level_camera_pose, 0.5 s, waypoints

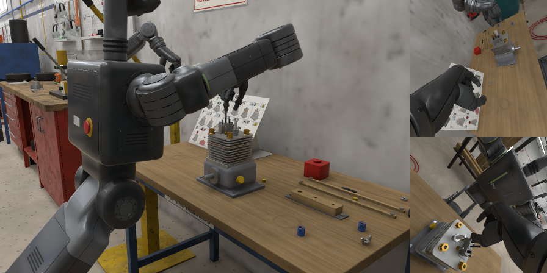R 85 185 1132, -20 98 9, -71 -8 -70, 18, tips 15 24 125, 16 70 126, 6 44 74, -9 40 66, -21 39 60. L -145 120 1461, 0 100 -1, -92 0 39, 15, tips 15 -26 124, 15 -68 125, 7 -43 74, -10 -40 66, -22 -39 60. Base. Camera 1233, 0 24 97, 100 1 0
R521546533480598509429492430018t500500500i500500500m500500500r500500500l500500500 L464530615500600499408500539015t500500500i500500500m500500500r500500500l500500500 B500500500

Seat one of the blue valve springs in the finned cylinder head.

R541571494477595521425496435018r500501500 L463530615500600499408500539014
